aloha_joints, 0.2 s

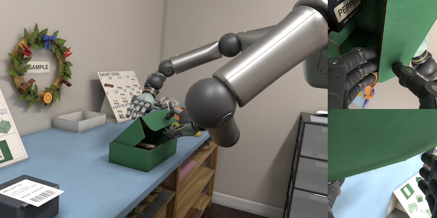R joints 80 16 -116 44 -27 50 38, 684 -32 113, -4 74 -67, -26 65 72, 111, tips 0 -66 145, 23 62 147, 0 62 147, -23 62 147. L joints 46 32 -107 109 51 -37 -130, 539 -33 142, 84 -48 -26, 30 1 95, 20, tips 0 23 144, 23 -14 145, 0 -15 146, -23 -16 145. Torso joints 830. Base. Camera 154 953 391, 38 -91 -18, -91 -40 8
[0.809, 0.565, -1.872, 1.903, 0.887, -0.643, -2.271, 0.16, 0.000, 0.023, 0.144, 0.023, -0.014, 0.145, 0.000, -0.015, 0.146, -0.023, -0.016, 0.145, 1.397, 0.284, -2.020, 0.776, -0.466, 0.876, 0.658, 0.88, 0.000, -0.066, 0.145, 0.023, 0.062, 0.147, 0.000, 0.062, 0.147, -0.023, 0.062, 0.147, 0.830, 0.000, 0.000, 0.000]

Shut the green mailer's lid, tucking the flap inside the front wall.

[0.916, 0.628, -1.819, 2.009, 0.528, -0.827, -1.932, 0.26, 0.000, 0.030, 0.144, 0.023, -0.023, 0.147, 0.000, -0.023, 0.147, -0.023, -0.023, 0.147, 1.392, 0.283, -2.017, 0.776, -0.468, 0.877, 0.664, 0.87, 0.000, -0.064, 0.145, 0.023, 0.063, 0.147, 0.000, 0.063, 0.147, -0.023, 0.063, 0.147, 0.831, 0.000, 0.000, 0.000]
